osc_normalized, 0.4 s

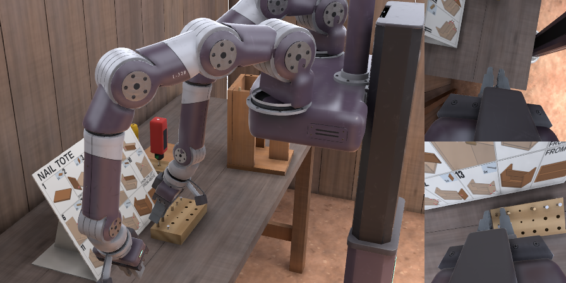R 407 69 831, 43 0 -90, -1 -100 0, 22. L 314 370 889, 1 -52 -85, -100 0 -1, 13. Base. Camera -205 1259 1663, 33 -85 -42, -93 -36 0

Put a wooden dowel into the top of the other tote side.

[0.007, 0.001, 0.001, 0.000, 0.000, 0.000, 0.53, 0.000, 0.000, 0.000, 0.000, 0.000, 0.000, 0.73, 0.000, 0.000, 0.000]
